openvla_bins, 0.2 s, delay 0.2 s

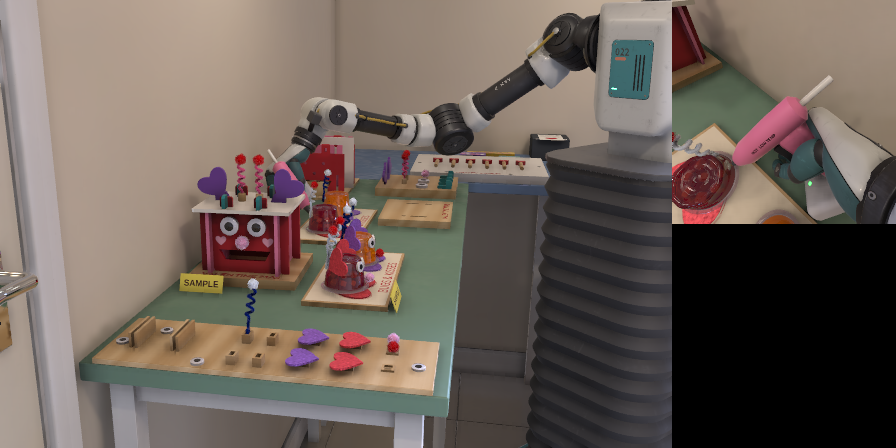R -107 -42 1612, 17 98 -5, -98 16 -6, 0, tips 12 25 124, 19 34 104, 6 34 103, -8 22 73, -25 47 104. Base. Camera 434, 0 -96 -27

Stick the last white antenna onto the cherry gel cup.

121 113 131 126 132 129 0 128 128 128 128 128 128 128 128 128 128 128 128 128 128 128 128 128 128
